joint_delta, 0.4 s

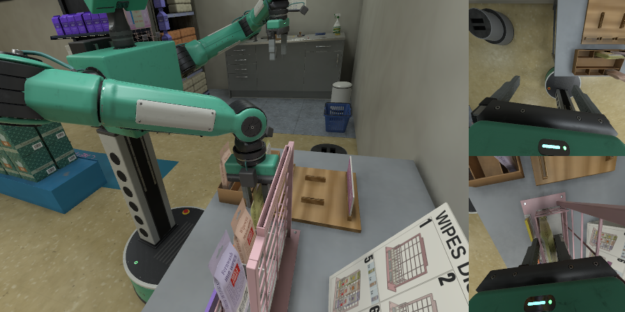R joints 110 36 -122 89 -76 67 126, 671 -235 163, 9 1 -100, 98 18 9, 32. L joints 121 63 -93 108 -69 108 -132, 496 350 393, 0 0 -100, 0 -100 0, 110. Torso joints 639. Base. Camera 875 -636 562, -46 72 -51, 87 49 -9

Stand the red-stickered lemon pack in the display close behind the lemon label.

R515511505516502509505508 B500500500
